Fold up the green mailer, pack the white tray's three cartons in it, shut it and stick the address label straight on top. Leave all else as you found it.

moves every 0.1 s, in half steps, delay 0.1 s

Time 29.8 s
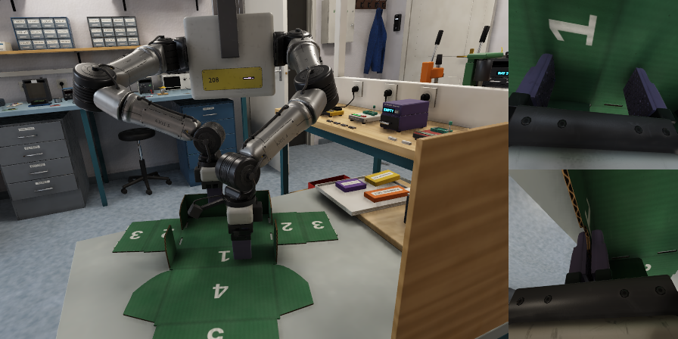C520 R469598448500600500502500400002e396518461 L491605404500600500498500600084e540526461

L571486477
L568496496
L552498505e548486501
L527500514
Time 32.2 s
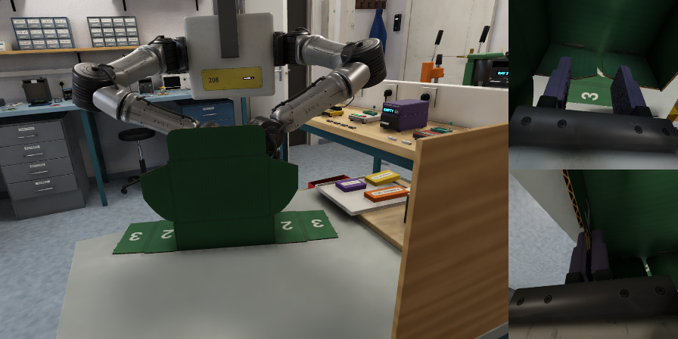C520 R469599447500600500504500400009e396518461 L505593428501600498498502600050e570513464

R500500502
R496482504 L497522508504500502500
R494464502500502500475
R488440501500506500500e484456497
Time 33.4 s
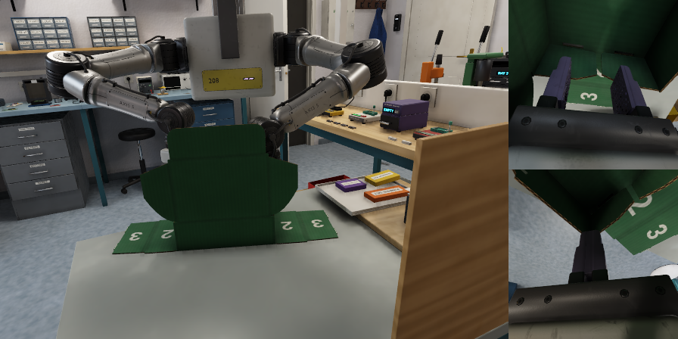C520 R449584442500600500447500415000e378509467 L505593428501600498497502600050e570513464

R431506482500556500500e456494527
R426514479500556500500
R422522477500556502500
R420526475500556502500
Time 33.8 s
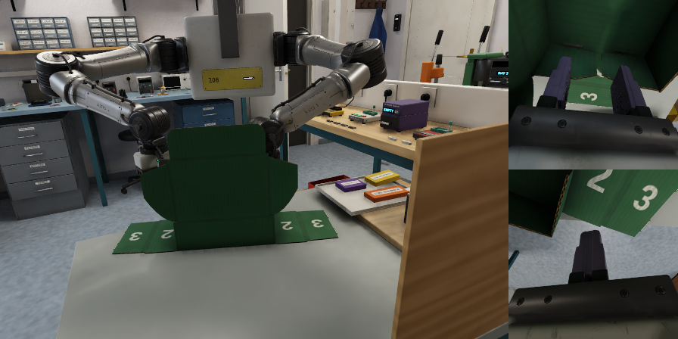C520 R432586437500600500414500448000e366510475 L505593428501600498497502600050e570513464

R420530473500556500500
R420532473500554500500
R420536473500552500500e477512521
R428552476500538500500e487518515
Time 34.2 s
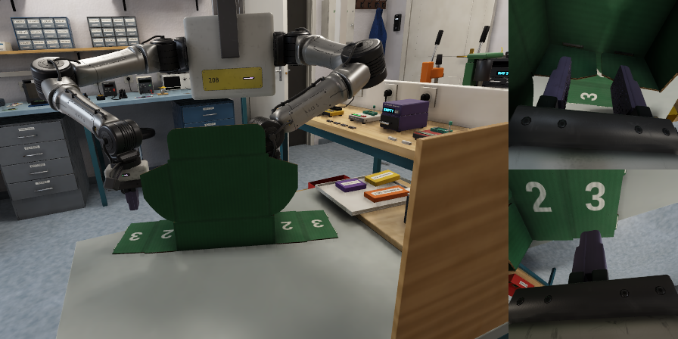C520 R415593430500600500401500487000e359513480 L505593428501600498497502600050e570513464

R439568480500522500500e497526508
R457562489500510500500
R476542494
R488524499
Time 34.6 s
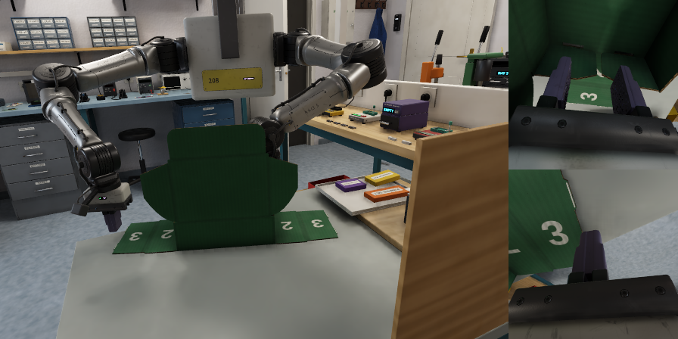C520 R406605427500600500400500498000e359518481 L504593428501600498497502600050e570513464

hold
hold
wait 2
R496500504
R496500506
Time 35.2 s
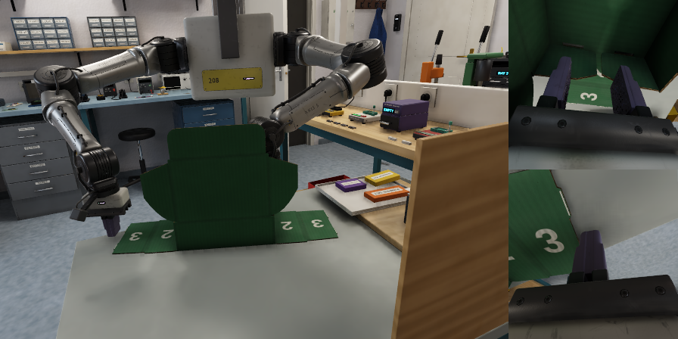C520 R405606427500600500400500497000e360519481 L504593428501600498497502600050e570513464

R496500506
hold
hold
R502514498500498500500
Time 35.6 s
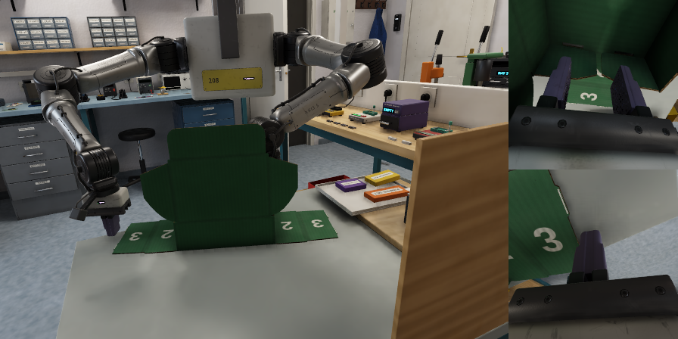C520 R405606427500600500400500497000e359519482 L504593428501600498497502600050e570513464

R508526494500496500500
R512522497500496502500
R512508503
R508502503
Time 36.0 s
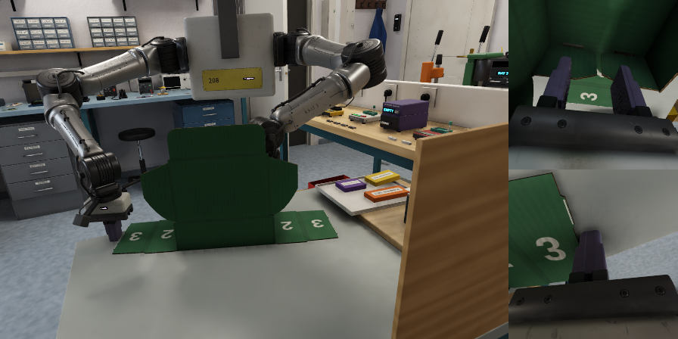C520 R407609426500600500400500495000e362521480 L504593428501600498497502600050e570513464

R504500504
R502494504
R502486504
R506474504
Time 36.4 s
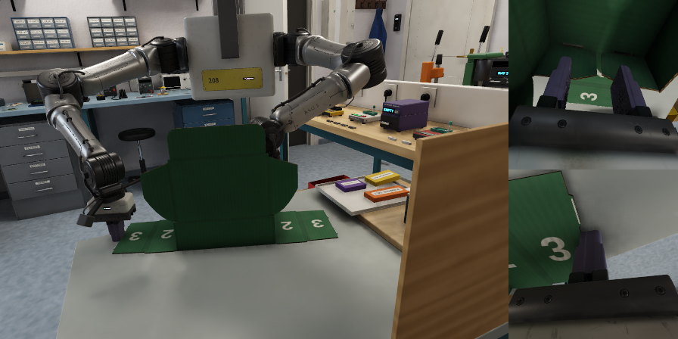C520 R408608426499600500400499495000e362521480 L504593428501600498497502600049e570513464

R510464503
R518458503
R526456504
R536460504
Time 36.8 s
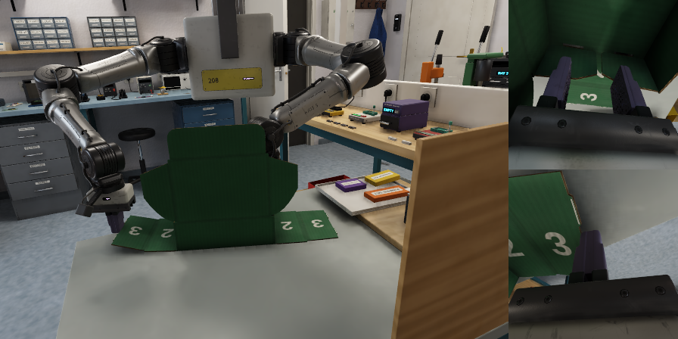C520 R409602426499600500400499495000e361518480 L504593428501600498497502600050e570513464

R536466504e507478490
R504482502
R468502500
R454532503
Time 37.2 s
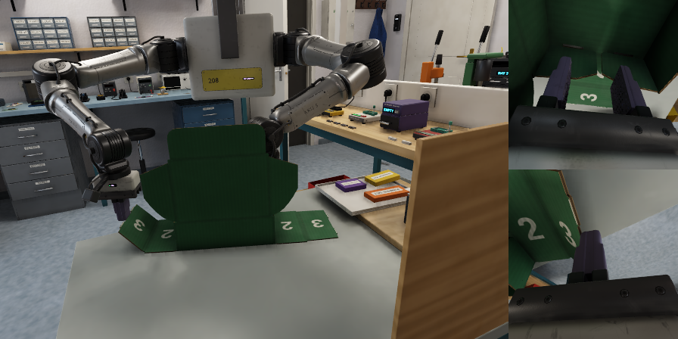C520 R412595426499600500400499495000e360514480 L504593428500600498497502600049e570513464

R462552502
R482560503
R500556504
R510536505
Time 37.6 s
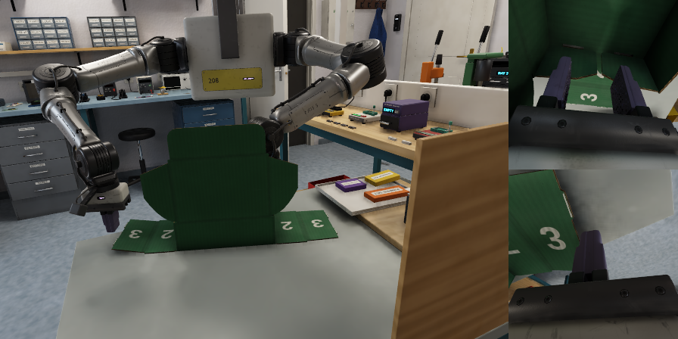C520 R406605426500600500400500495000e361520480 L504593428500600498497502600050e570513464

R516510503
R520476503e504484494
R526448504500500500540e499468492
R542434505500500498540
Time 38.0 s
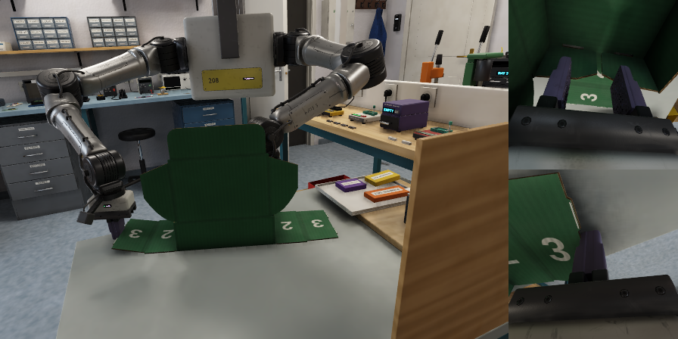C520 R409605426499600500400499495000e362518479 L504593428500600498497502600050e570513464

R559432506500500498540
R572436505500500498540
R581444507500500500540
R579454507500500500540
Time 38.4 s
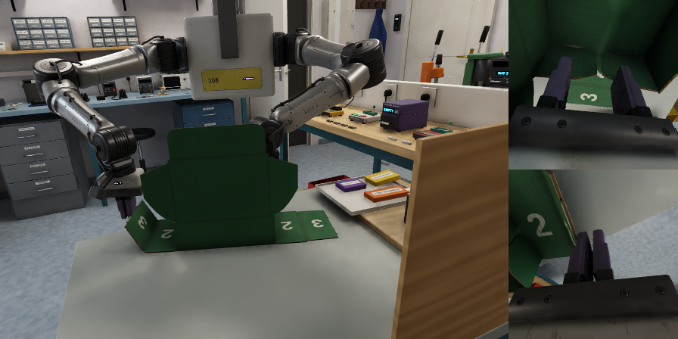C520 R422591426500600500400500495014e366513475 L504593428500600498497502600050e570513464

R572462505500500500540e540480469
R571476508500500500540
R571488508500500498540
R569506508502500498534
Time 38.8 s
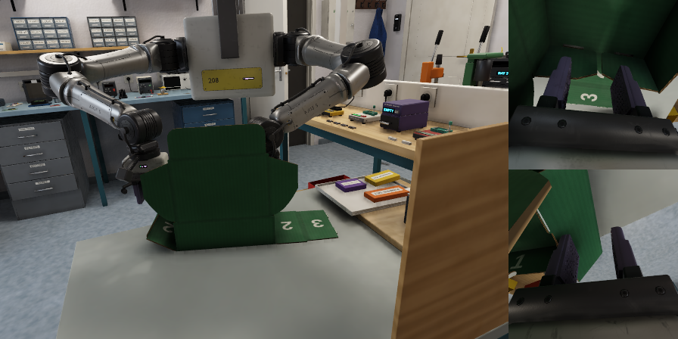C520 R437584427499600499400499494050e374510469 L504593428500600498497502600049e570513464

R559520506
R544526505500500500500
R526524504
R510520505
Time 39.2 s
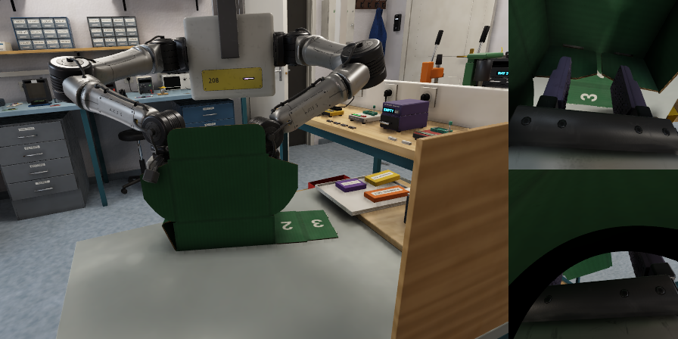C520 R449587428500600500400500495080e382514466 L504593428500600498497502600049e570513464

R500516504500500498500
R496518504501500482500
R498518504504500464470e458524527
R504516506503500458500e458528529
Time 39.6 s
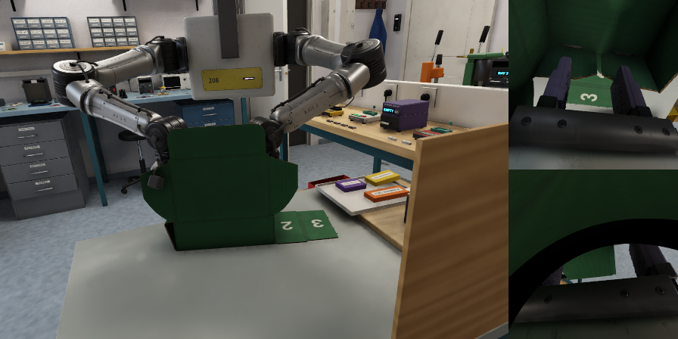C520 R450590428506600500400506495080e380516467 L504593428500600498497502600049e570513464

R512512503502500462500
R514508503500500472500
R512504503501500482500
R512502505
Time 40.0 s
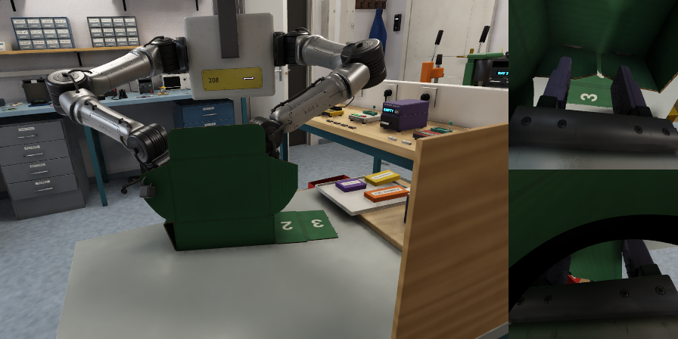C520 R451592428533594501406533495055e373523473 L504593428500600498497502600050e570513464

R512502505
hold
hold
hold
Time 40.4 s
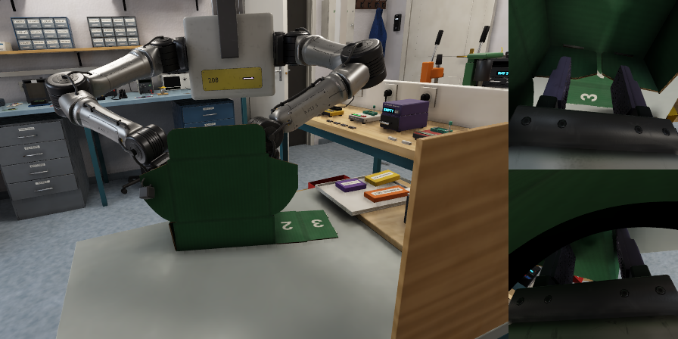C520 R453592428535594502407535495051e373523472 L504593428500600498497502600050e570513464

R506508506499500514493
R506514506500500530500
R506520504498500536500
R502522504498500536500
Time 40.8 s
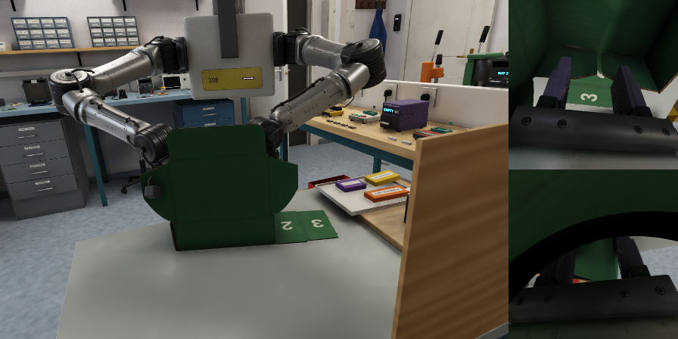C520 R453594428519598501402519495047e379521468 L504592428500600498497502600050e570513464

R498526504498500532500
R496532504500500526500e541496481
R492534504499500516500
R490530505
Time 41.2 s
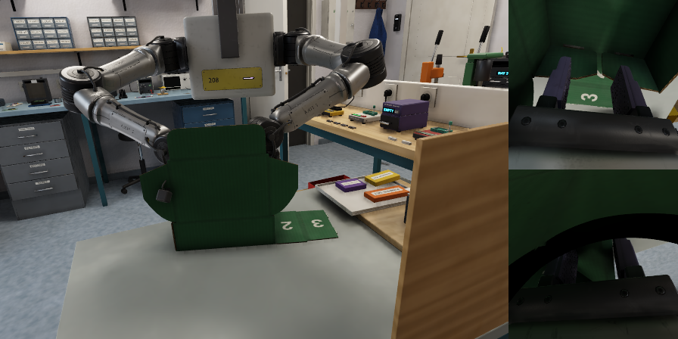C520 R453599428500600500400500495044e387520465 L504592428500600498498502600050e570513464

R490532505
R490532505500500500460
R492524504500500500460
R492516504500500502460
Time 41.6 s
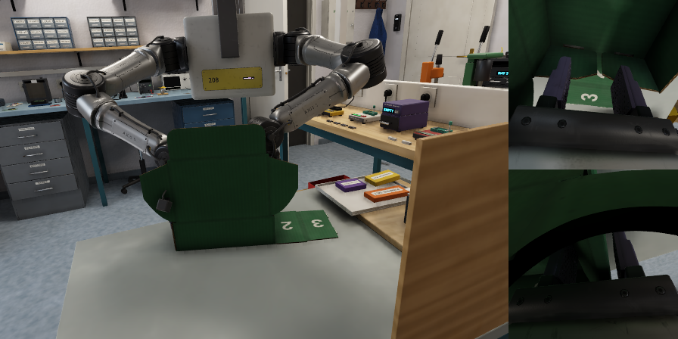C520 R451604428500600500400500495044e387523465 L504592428500600498498502600050e570513464

R492506503
R492502504
R490500503500500500462
R486500503
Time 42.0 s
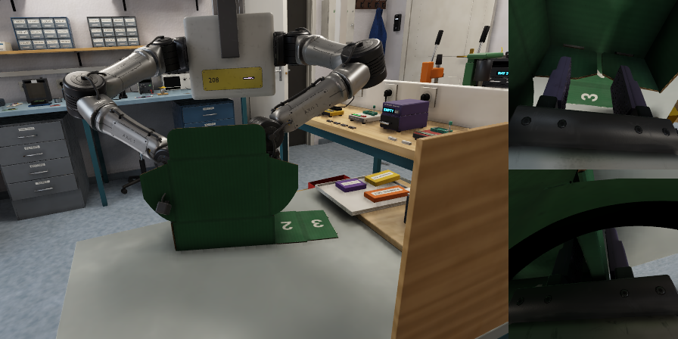C520 R451605428500600500400500494027e387523466 L504592428500600498498502600050e570513464

R484502503
R486504505
R494502504
hold
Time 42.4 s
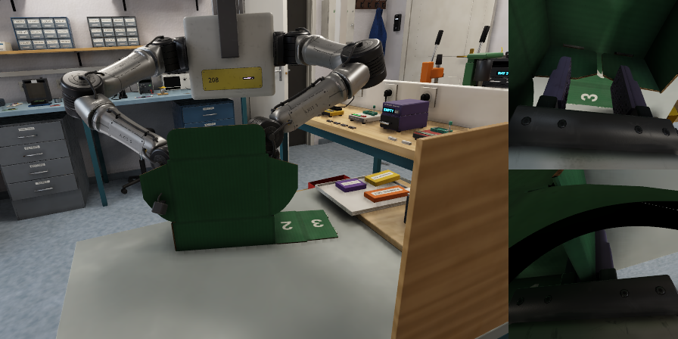C520 R449605428500600500400500494009e385523466 L504592428500600498498502600050e570513464

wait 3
R498508504500500500509
R498512504
R498516504
R498520504
R498524504502500500509
R496524504
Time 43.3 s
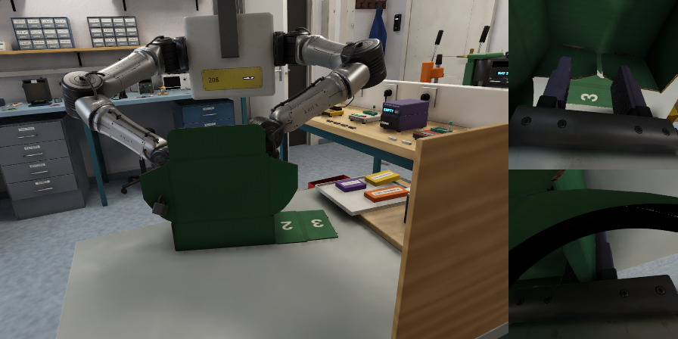C520 R449606428500600500400500494009e386524466 L504592428500600498498502600050e570513464

R496526504
R496528504
hold
hold
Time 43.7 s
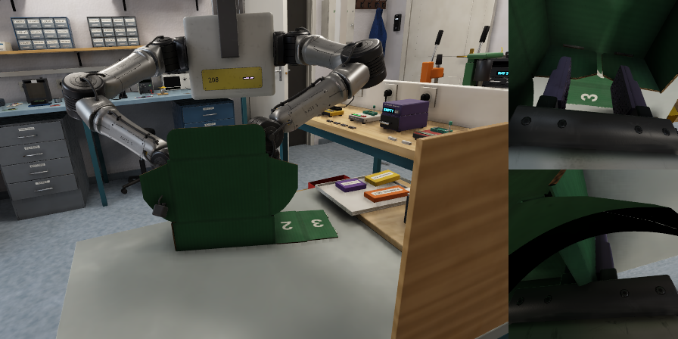C520 R449606428500600500400500494009e386524466 L504592428500600498497502600050e570513464

hold
R498530506
R498534506
R498538506
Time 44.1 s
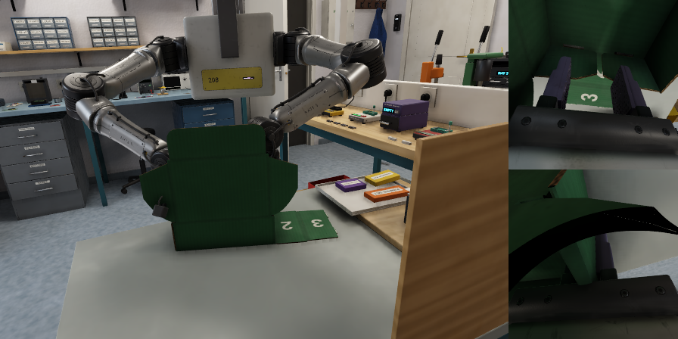C520 R449606428500600500400500494010e386524466 L504592428500600498497502600050e570513464

R496544506
hold
hold
hold
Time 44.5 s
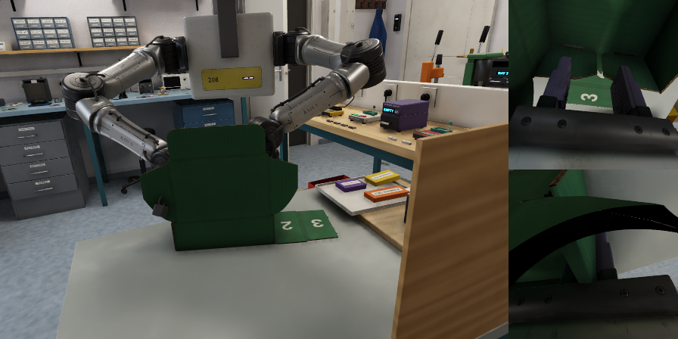C520 R449606427500600499400500494010e386524466 L504592428500600498497502600050e570513464

R496536506502502502490 L497516510
R496526506 L491506511
R496518506 L491490517
R496510506 L500474524504498502460e508478499
R498510506e504496498 L522462525502486502460
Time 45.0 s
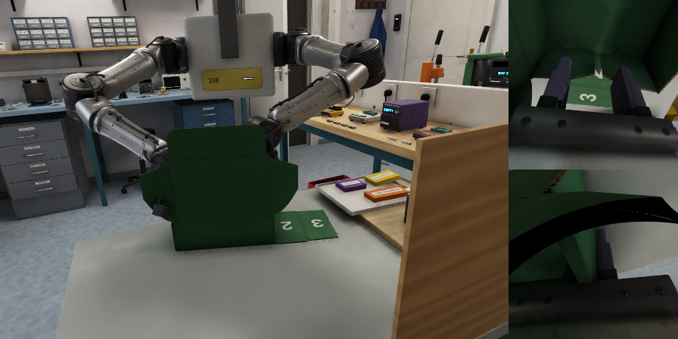C520 R449606427500600499400500495009e386525466 L503591430500600499497501600050e570511464

L540460526502472500460
R498510506502500500500 L558476524502456500500
L568496522500444500500
L569506520500440500460
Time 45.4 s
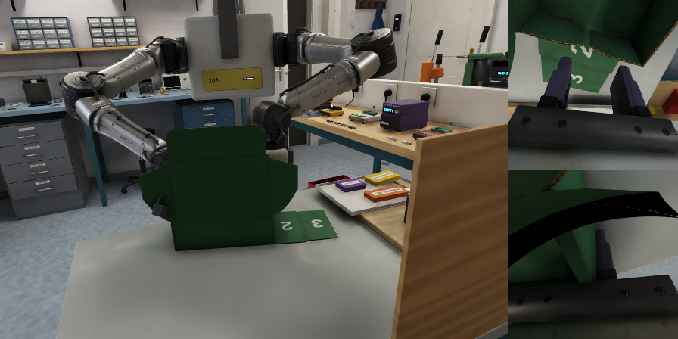C520 R449606427500600499400500495009e386524466 L513584435500600500472500596039e582507469

L565510516500438500465
L561512510502438500500e546500529
L554516505502440500500
L548520501500440500500
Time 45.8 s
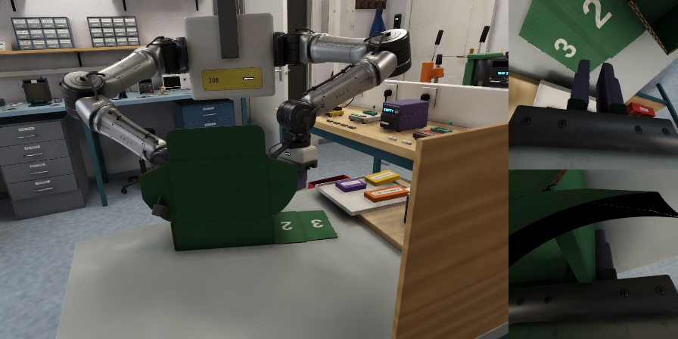C520 R449606427500600499400500495009e386523466 L526586437500600500432500574003e592507475

L542524497500440500500
L542524493500440500500
L542524491500438500500e517512515
L540526493500438500500e515508513
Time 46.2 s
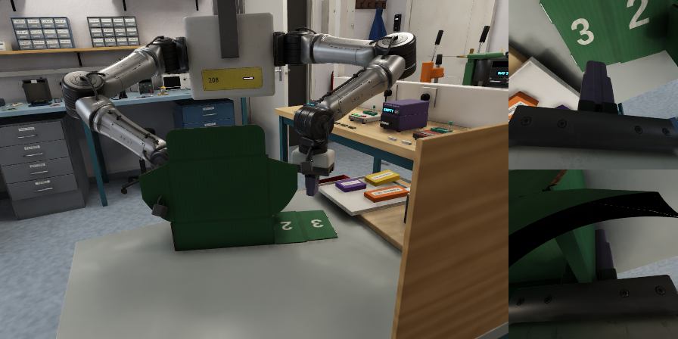C520 R449606427500600499400500495009e386523466 L536590436500600500407500537000e597510479

L540528493500442500500
L544544491500454500500
L543560489500468500500
L534560494500484500500
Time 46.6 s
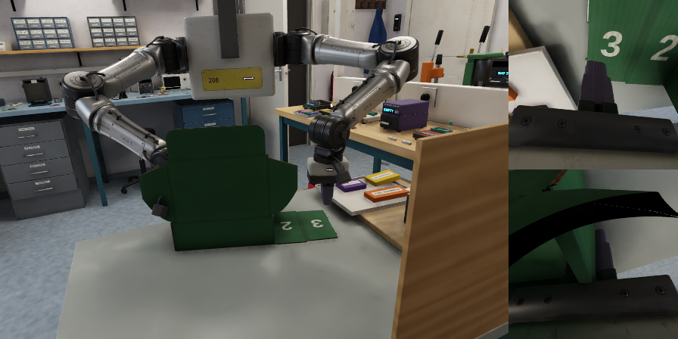C520 R449606427500600499400500495009e386523466 L545598434500600500400500499000e599515482

L522548497
L508538497
L498532500
L488520501
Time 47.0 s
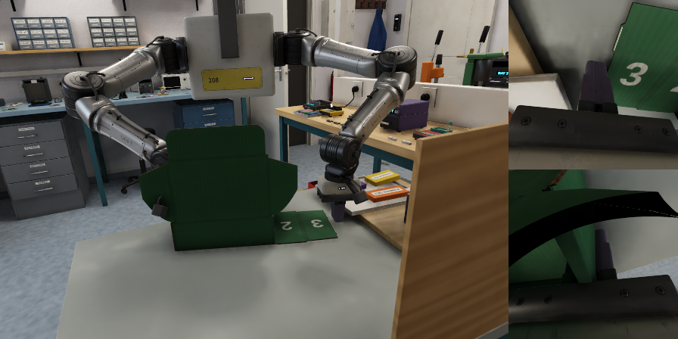C520 R449606427500600499400500495009e386523466 L549608433500600500400500495000e598520482

L486508501
L488502501
L492500503
L494494502
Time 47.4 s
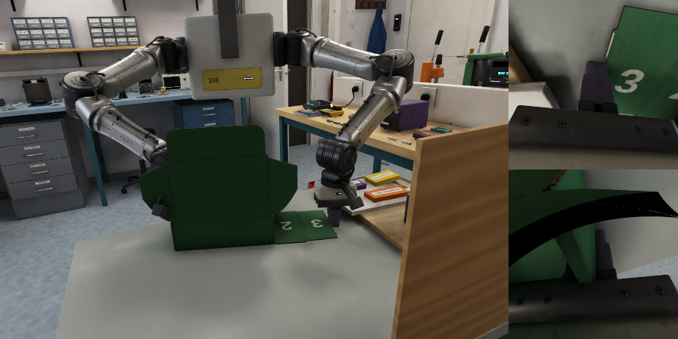C520 R449606427500600499400500495009e386523466 L547609432500600500400500495000e597521481

L494486502
L492474503e502480496
L488464501
L480456499
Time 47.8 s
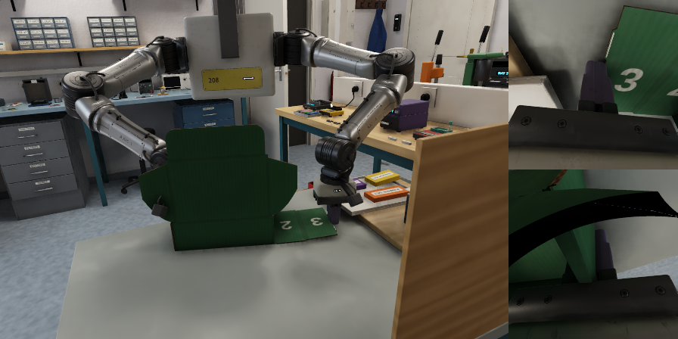C520 R448606428500600499400500495009e386523466 L546607433500600500400500495000e597519481

L476456500
L480472501
hold
hold
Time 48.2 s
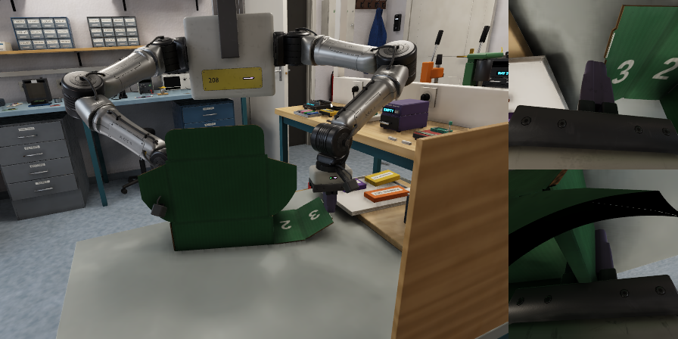C520 R448606428500600499400500495009e386523466 L543598432501600500400501495000e598515480

hold
hold
L478486501
L470474502
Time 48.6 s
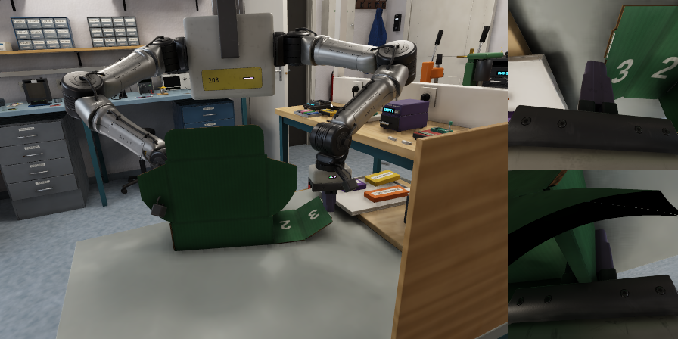C520 R448606428500600499400500495009e386523466 L542597432501600500400501495000e597514480

L496482502
L534504504
L546530505
L536550504e507518510
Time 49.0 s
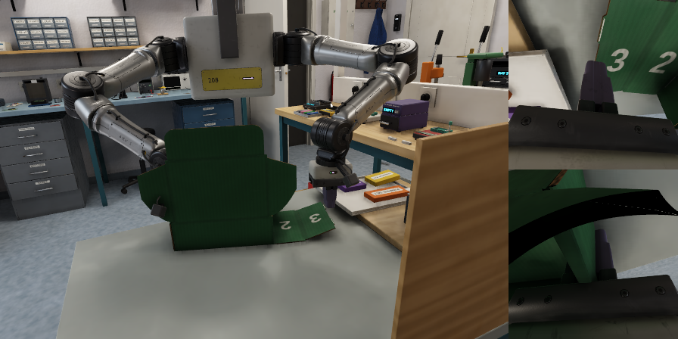C520 R448606428500600499400500495009e386523466 L545596432500600500400500495000e599514481

L518560503e492524499
L502556500
L490534501
L484506501
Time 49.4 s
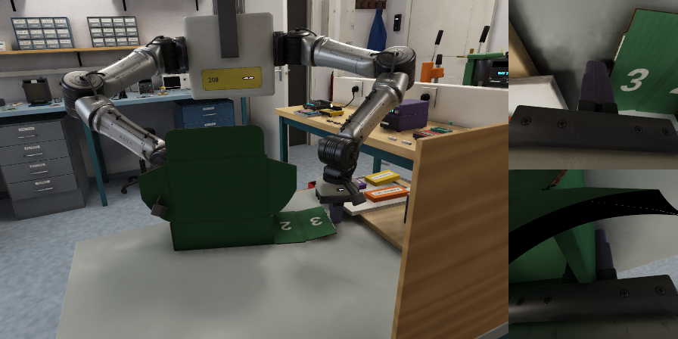C520 R448606428500600499400500495009e386523466 L547608433500600500400500495000e597519481

L480472499
L474448500500500500540
L458434499500500500540
L442432500500500500540
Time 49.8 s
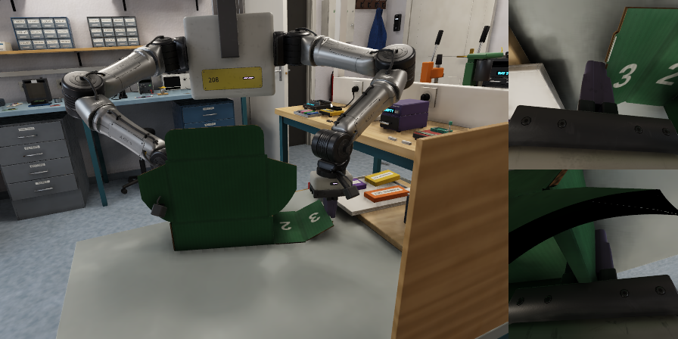C520 R448606428500600499400500495009e386523466 L542599432500600500400500495000e597516480

L428436499500500500540e470470472
L422444497500500500540e458472465
L424454497500500500540e460476468
L430462498500500502540
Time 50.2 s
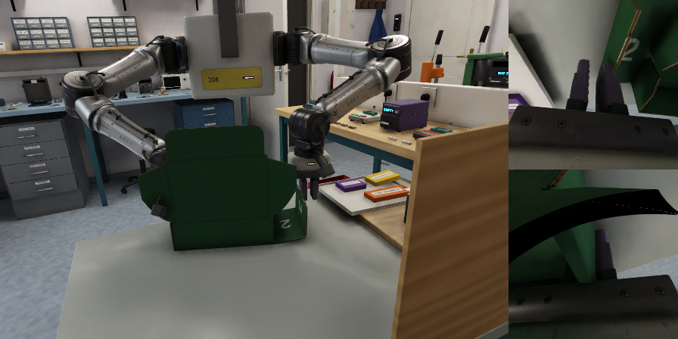C520 R448606428500600499400500495009e386523466 L526587431501600500400501495022e589510473

L430474498500500502540
L430488498500500500540
L432506498500500500540
L442520498
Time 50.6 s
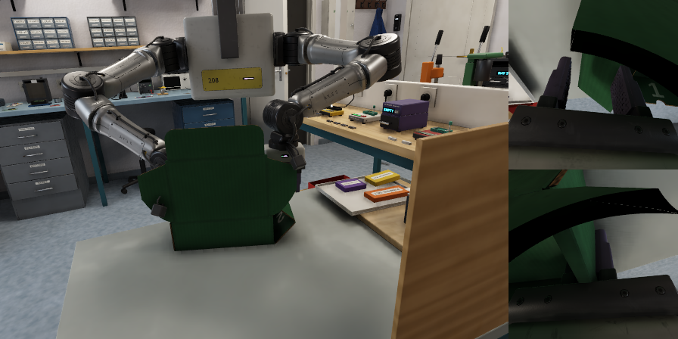C520 R448606428500600499400500495009e386523466 L511584431500600500400500495058e579510468

L458526499
L474524500
L492518501e486504495
L502516502500500502500
